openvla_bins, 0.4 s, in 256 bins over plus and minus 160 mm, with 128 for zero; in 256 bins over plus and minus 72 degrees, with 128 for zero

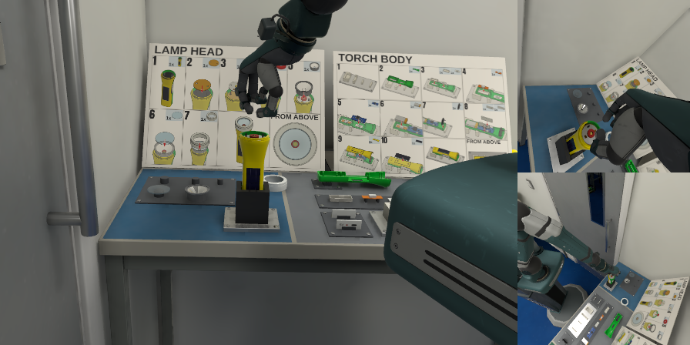R -5 -91 776, -9 95 31, -57 -30 77, 8, tips 17 30 107, 18 63 108, 7 43 74. Camera 372, 4 -94 -34

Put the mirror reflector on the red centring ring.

129 110 121 128 128 128 22 128 128 128 128 128 128 128 128 128
